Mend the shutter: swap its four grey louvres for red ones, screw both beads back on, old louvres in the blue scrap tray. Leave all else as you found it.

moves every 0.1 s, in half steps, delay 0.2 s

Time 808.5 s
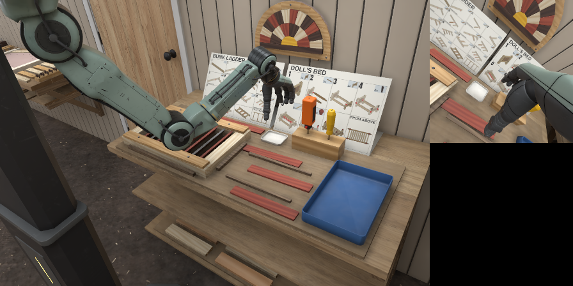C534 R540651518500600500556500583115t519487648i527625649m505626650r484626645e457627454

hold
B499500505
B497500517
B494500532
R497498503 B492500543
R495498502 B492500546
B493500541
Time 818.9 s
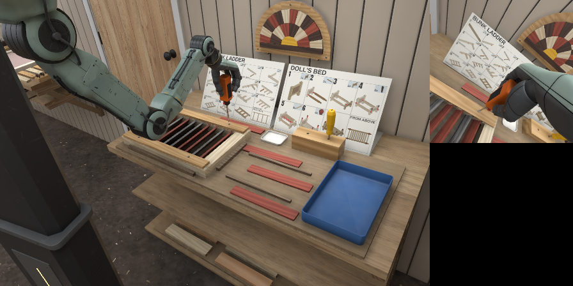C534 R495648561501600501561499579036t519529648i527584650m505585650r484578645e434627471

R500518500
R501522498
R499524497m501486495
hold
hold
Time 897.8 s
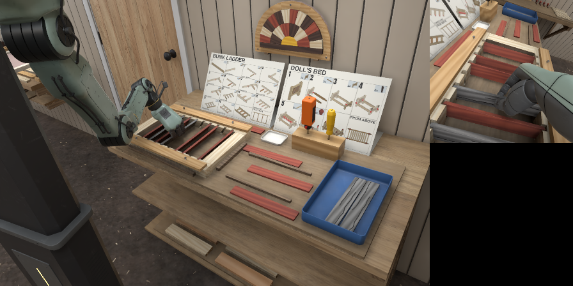C534 R438694561504591540566528430000t520544648i522567649m508552584r487548574e405633472

R522472484515500520500
R520464485m500500496r500501497
R522454484497500497500
R523448482492500488500
R522448484488500486500t502512496m500502499r500501498
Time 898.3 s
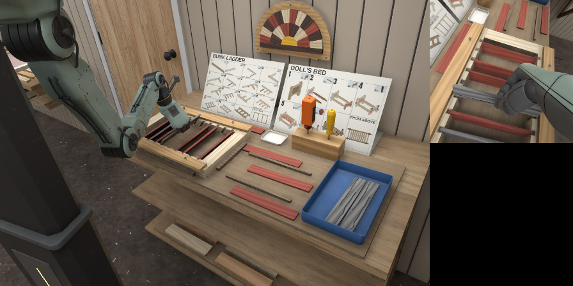C534 R444684557489585552560548435000t520544648i522567649m508552578r487550570e409637462

R516462489490500489500
R506484496
R501498498499500497500
hold
R500500500
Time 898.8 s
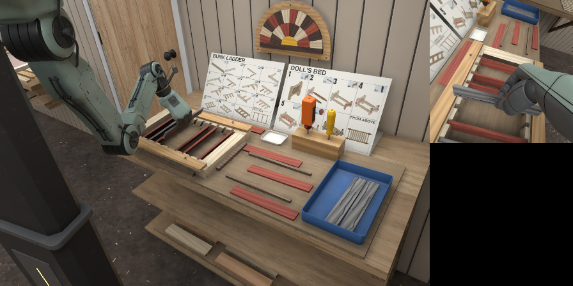C534 R448675553496589546564538433000t520545648i522567649m508554576r487551567e410636464

R514500488498500499500
R538500468495500496500
R563498449493500491500
R581498433492500488500
R589498425490500487500
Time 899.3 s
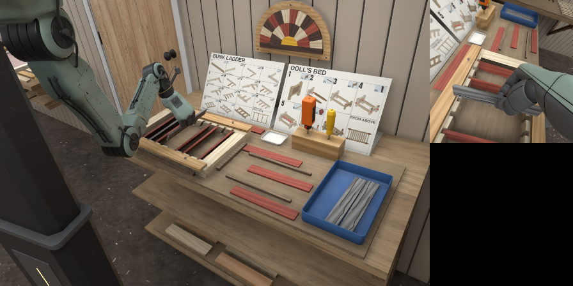C534 R454675548498590544565534432000t520545648i522567649m508554576r487551567e410637462

R592498424490500487500
R592498424490500487500
R592498424490502487500
R592498422488502486500
R594498423489500484500
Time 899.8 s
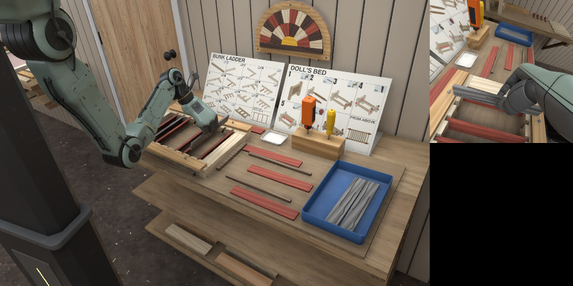C534 R477675530507593537568523430000t520545648i522567649m508554576r487551567e414639452

R593498425489500484500
R592498424491502485500
R592498424491502485500
R592498422488500486500
R593498425488500486500
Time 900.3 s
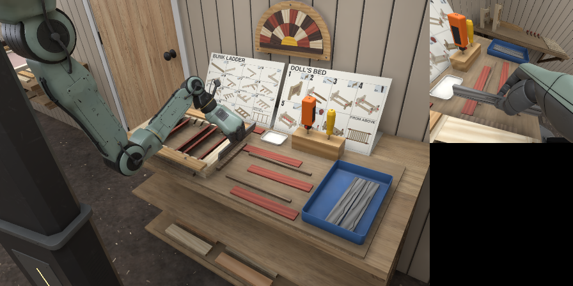C534 R506674506520594528570507428000t520545648i522567649m508554576r487551567e416640446

R593498425489502484500
R592498424489502484500
R592498424491500485500
R593498425491500485500t503512496r499501500
R593498425489502484500
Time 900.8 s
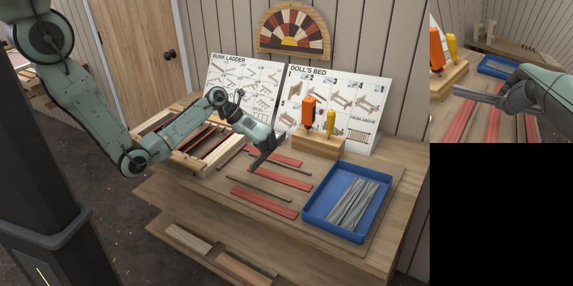C534 R532674484531593518569491429000t520545648i522567649m508554576r487551567e422640443

R593498425489502484500
R593498425491500485500
R593498425491500485500
R592498424488500486500
R592498424488500486500
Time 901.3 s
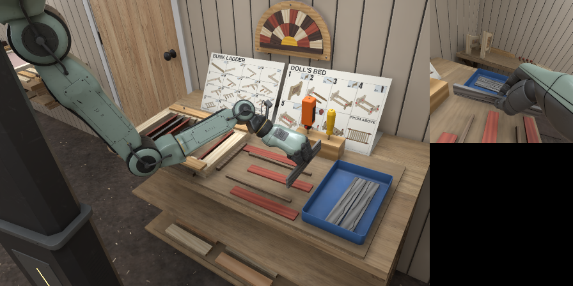C534 R559674463542590510568477430000t520545648i522567649m508554576r486552567e432638441

R593498425491500485500
R593498425491500485500
R591498426491502485500
R576510439492502488500
R552530459495500491500
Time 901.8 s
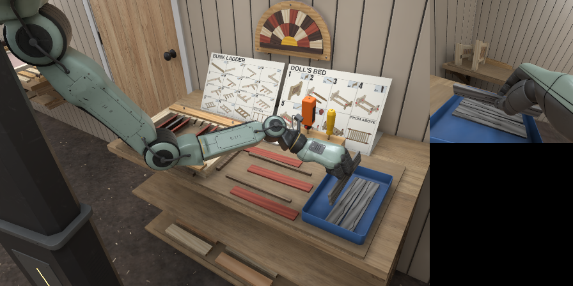C534 R585674441552585502564462433000t520545648i522567649m508554576r486552567e448632438

R527534479
R509516495
hold
hold
hold
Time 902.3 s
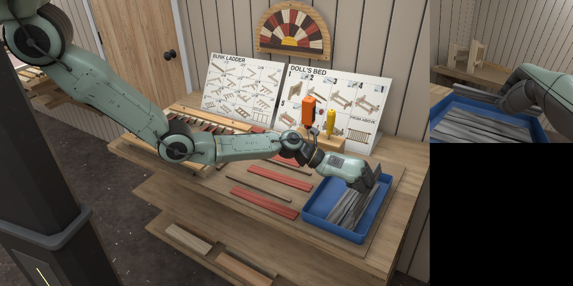C534 R595679433556583499562457434000t520545648i522567649m508554576r486552567e459625437

R503524499
R504548500
R504556500
R502552501
R496538505
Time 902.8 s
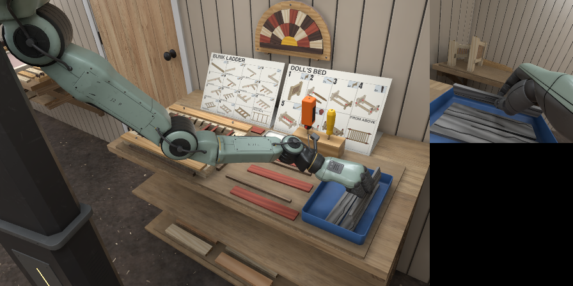C534 R596686433557582499562457434000t520545648i522567649m508554576r486552567e462623437

R491522507
R488514508
R487512510t503509497i501494498
Rt501503499i500498499
R497506501t500499500i500499500
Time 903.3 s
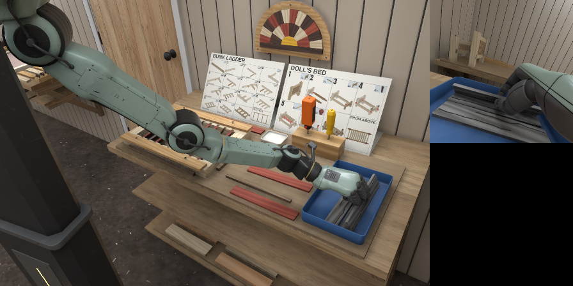C534 R594693434557582499561457434000t520545648i522567649m508554576r486552567e467619438

Ri500500499
Rt500499500i500500499
Rt500499500i500501500
Rt500497500i499503501
Rt500493500i499508501m500499503r500499503
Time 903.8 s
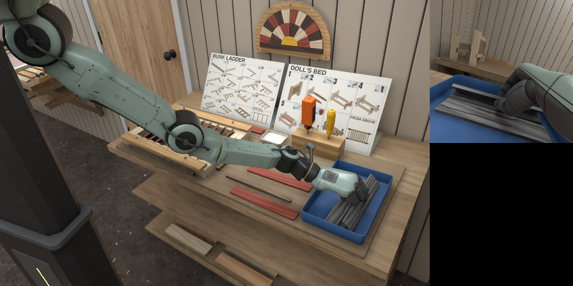C534 R593695435557582499562457434000t520542648i522569649m508554576r486552567e466619439

Rt500493500m500498505r500499506
Ri499505500m500497506r501499506
Ri499502500m500500507r501499507
Rm500500506r500499506
Rm500501505r500498505
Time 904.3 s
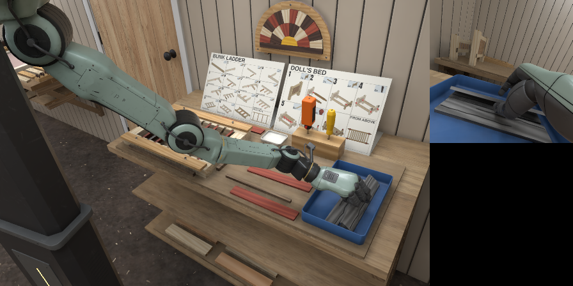C534 R593694435556583499562457434010t520535648i521577650m508551582r486550573e466619439

hold
Rm500501503
hold
hold
R496482505
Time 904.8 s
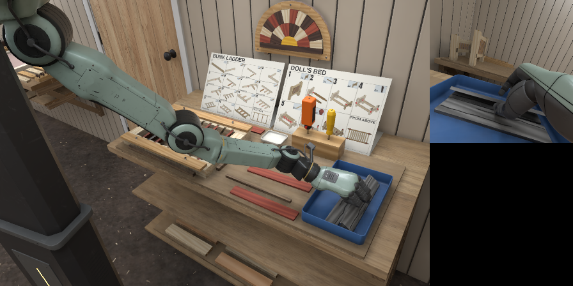C534 R593694435557582499562457434011t520534648i521577650m508552589r487548580e466619439

R490464509
R481454514
R477446518
R470446524t500502500i500498500
R454452537501500503500t500504500i501496500
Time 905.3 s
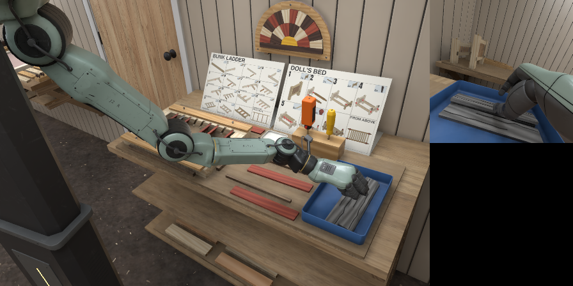C534 R590686437556583499562457434012t520534648i521577650m508553590r487548580e459625438

R440458548503500503500
R428472560505500504500t500499500i500499500
R414488572506500507500t500503499i500496499m500500499r500500499
R408498578505500509500t500501500i500499500m500499500r500501500
R406500577507500509500t500501500i500499500
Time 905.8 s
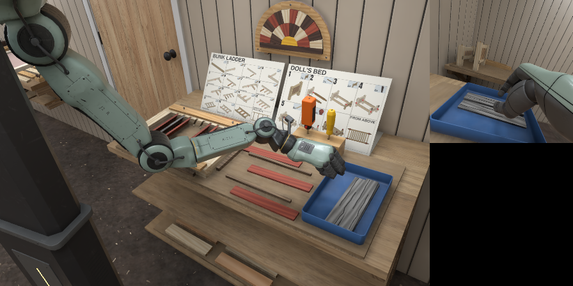C534 R574675450554584501563461433007t520537648i521574650m508553590r487548580e442634439

R406500577507500509500t500504499i501495499m500500498r500500498
R408500578507500509500t500500501i500501501m500501500r500500501
R408502578507500509500t500501500i500499500r500500501
R408502578507500509500t499499501i499503501m500500501
R408500578507500509500
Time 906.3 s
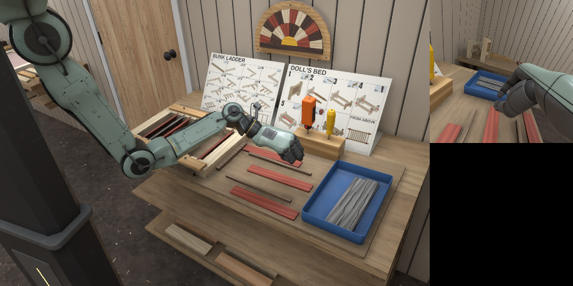C534 R548675472547588507566470431003t520540648i522571650m508553589r487549579e426639441

R408500578507500509500
R408498578509500510500i500501500
R406500577508500512500
R408500578506500511500
R407500580507500509500
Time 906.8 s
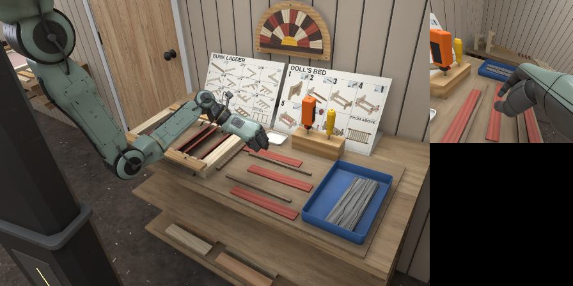C534 R521674493539591513568481429004t519539649i521573650m508553589r487549580e417641442

R407500580507500509500
R408500578507500509500
R408498578509500510500
R408498578509500510500
R407498580507500509500
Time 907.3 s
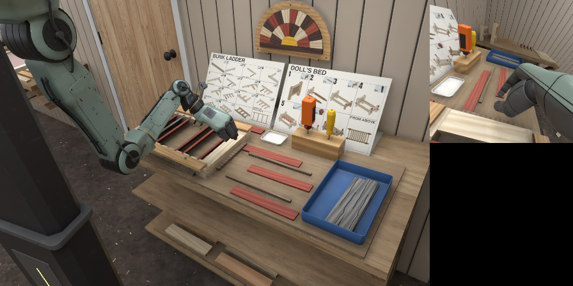C534 R494674515532593519569491429004t519539649i521573650m508553589r487549580e413641447

R407500580507500509500
R409500580507502509500
R409500580506502511500
R407498580506500511500
R408498578509500510500
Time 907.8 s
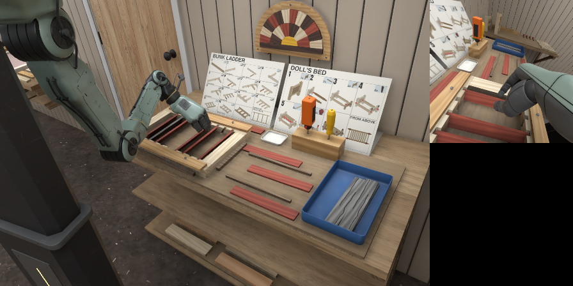C534 R468674536524594525569501428004t519539649i521573650m508553589r487549580e410638458

R408498578509500510500
R407498580507500509500
R410502577508500508500
R417510571508500508500
R434528557506500507500
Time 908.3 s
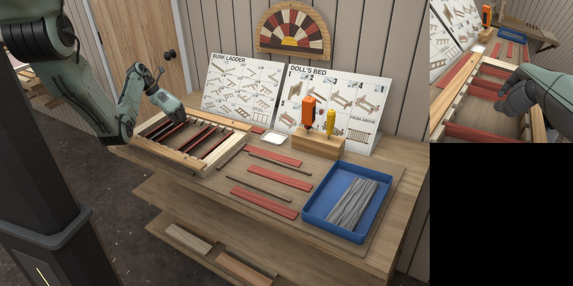C534 R441674558516594531569512429004t519539649i521573650m508553589r487549580e405632473

R455544539
R468552528503500503500
R476552520
R486534512
R496514505
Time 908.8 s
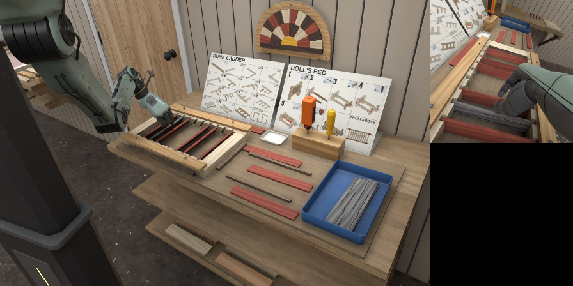C534 R426684570512593534568517429004t519539649i521573650m508553589r487549580e399626484

hold
hold
R501498498
hold
R497504501
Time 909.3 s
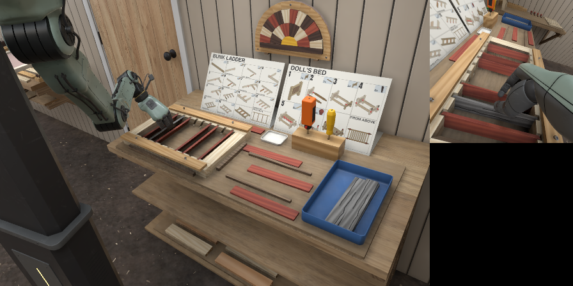C534 R425687571512593534568517429004t519539649i521573650m508553589r487549580e398625485

R492516508
R486524512
R486524512
R487522510
R488520508
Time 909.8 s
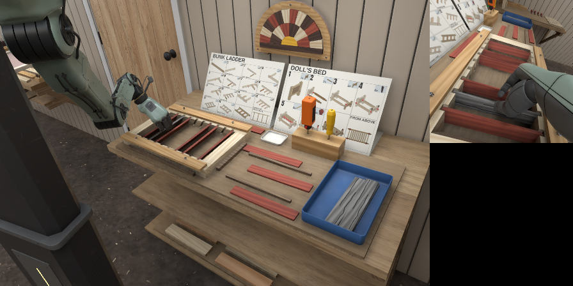C534 R423691573512593534568517429004t519539649i521573650m508553589r487549580e398624487

R491514507
hold
hold
R500500500t500501500i500498500
Rt500505500i500495500
Ri500494500
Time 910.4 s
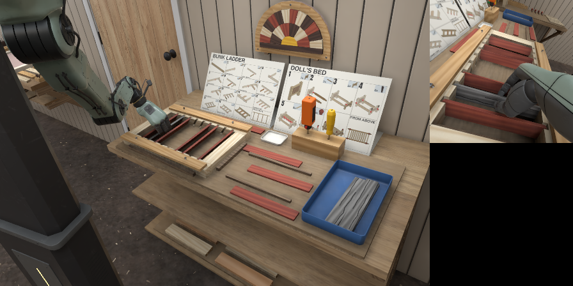C534 R421695575512593534568517429004t519539649i521573650m508553589r487549580e396621490

Rt500505500i501494500
Rt501502499i501497499
Rt501507497i501493497m500500498r500500498
Rt502512496i502489496m500500496r500500496
Rt501513496i502488496
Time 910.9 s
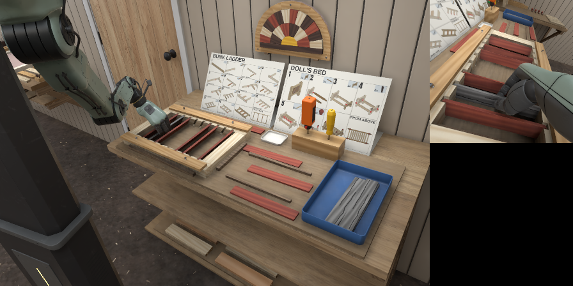C534 R421695575512593534568517429000t519543649i522568651m508553589r487549580e396621490

R501498498501500503500m500500496r500500496
R507494494507500509500m500500496r500500497
R513488490514500517500m500500496r500500497
R519482486518500523500m500500496r500501497
R521478483521500527500
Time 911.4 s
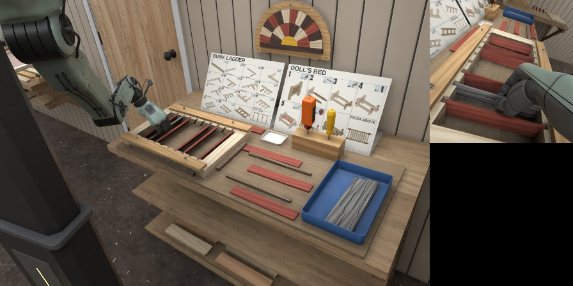C534 R421695574509593536568521429000t520544648i522567650m508553583r487549574e398623488

R521474483520500524500m500500496r500501497
R522470484515500520500
R522464484505500509500m500501497r500501497
R523454482495500496500
R523448482490500487500
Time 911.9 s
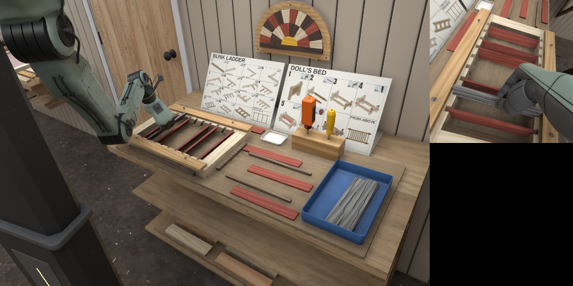C534 R425687571489585552560548436000t519545648i522566650m508553578r487550570e404632473

R520448485489500484500
R513464490491500490500
R506486496495500496500t503511497r500501499
hold
hold
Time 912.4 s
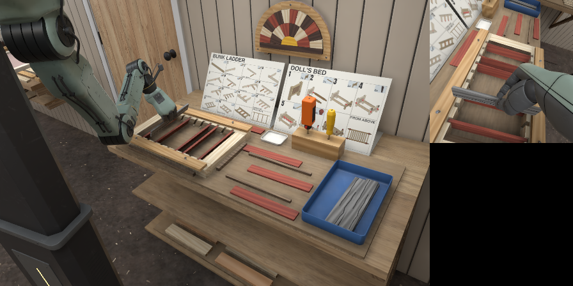C534 R431675566495588546563539433000t518545648i522566650m508554576r487551568e405632474

R503500497
R527498479497500497500
R554498456494500493500
R578498436491500490500
R592498424490500487500
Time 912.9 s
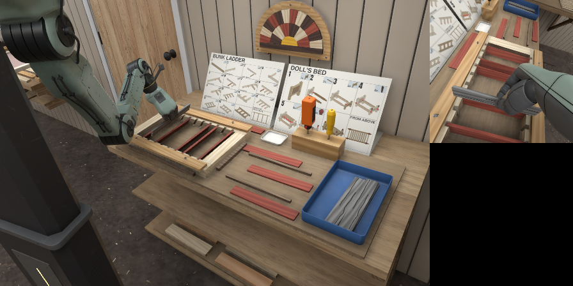C534 R434675564497589545564536432000t519545648i522566650m508554576r486552567e406632473

R598498420488500486500t504511496
R598498420487500486500
R596498419487500486500
R596498419488502486500
R598500420488502486500
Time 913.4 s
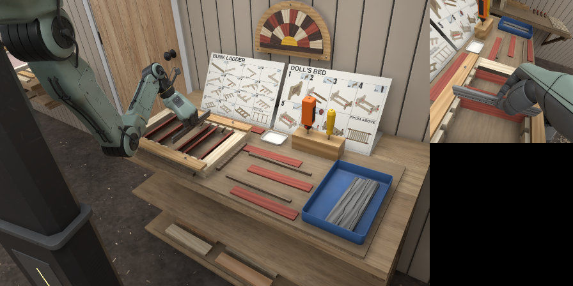C534 R459674544507593536568523430000t519545648i522566650m508554576r486552567e411637461

R598500420489500484500
R597498422489500484500
R598498420487502486500
R598498420487502486500
R598498420489500484500
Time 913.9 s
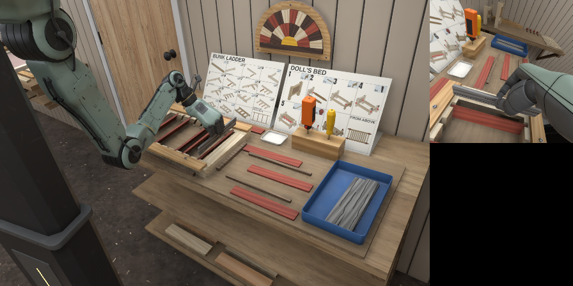C534 R487674521518595527569507428000t519545648i522566650m508554576r486552567e414640451

R598500420489500484500
R598500420487500484500
R598498420487500484500
R597498422489502484500
R599498421489502484500
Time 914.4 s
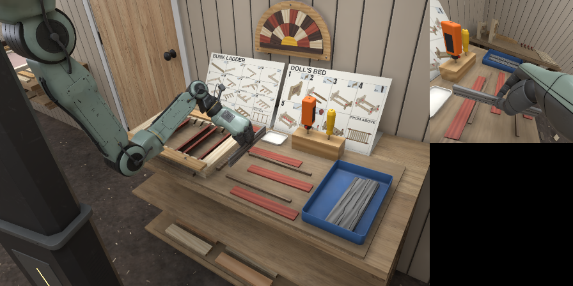C534 R515674498530594516569490429000t519545648i522566650m508554576r486552567e418640445

R599498421487500486500
R598498420487500486500
R597498422489500484500
R597498422489500484500
R598500420489500484500
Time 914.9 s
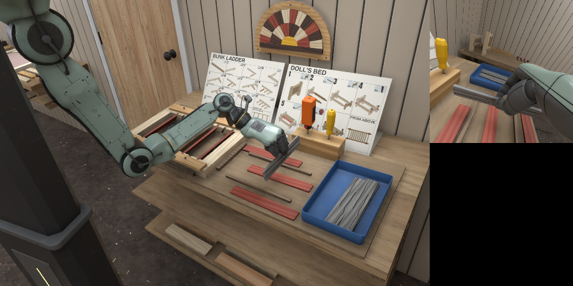C534 R542674476541591505567474430000t519545648i522566650m508554576r486552567e425639443

R599498421489500484500
R599498421489502484500
R597500422488500486500t504511497
R591504426488500486500
R570520443492500488500
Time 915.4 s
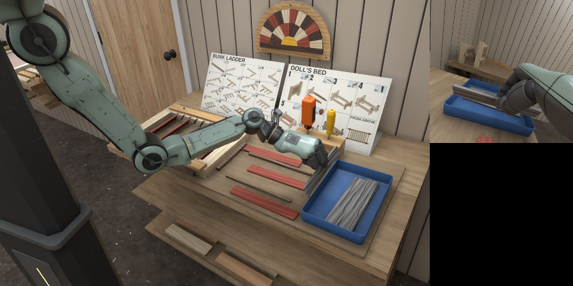C534 R570673453552585496563459434000t519545648i522566650m508554576r486552567e439635441

R543536466
R519526486499500497500
R504508500
hold
hold
